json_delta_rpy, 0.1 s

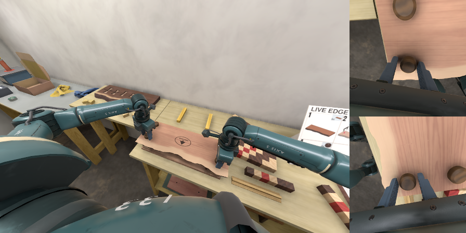R 421 -52 90, 0 0 -100, 100 5 0, 42. L 422 320 93, 0 1 -100, -29 -96 -1, 42. Base. Camera 107 32 577, 70 28 -66, 38 -93 0

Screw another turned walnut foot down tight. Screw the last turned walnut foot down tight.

{"right": {"rotation": {"roll": 0.0, "pitch": 0.0, "yaw": 11.3}}, "left": {"rotation": {"roll": -0.2, "pitch": -0.2, "yaw": 11.5}}}
